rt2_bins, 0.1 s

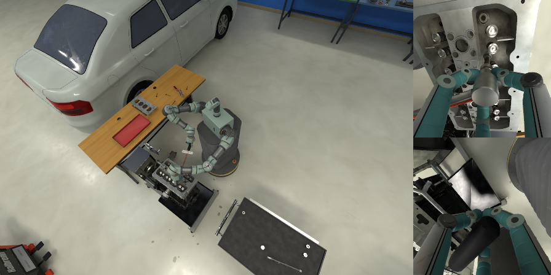R 346 -68 909, 21 0 -98, -66 74 -14, 7, tips 0 -8 146, 9 5 147, -10 13 148. L 655 190 977, 9 3 -100, 76 65 9, 15, tips 0 24 145, 12 -4 146, -9 -3 145. Base. Camera 617 780 2515, -25 -43 -87, -78 62 -9

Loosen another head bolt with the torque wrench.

0 132 124 129 127 127 131 254 128 127 128 128 128 128 129 128 128 128 128 128 127 127 132 206 128 128 128 128 128 128 128 128 128 128 128 128
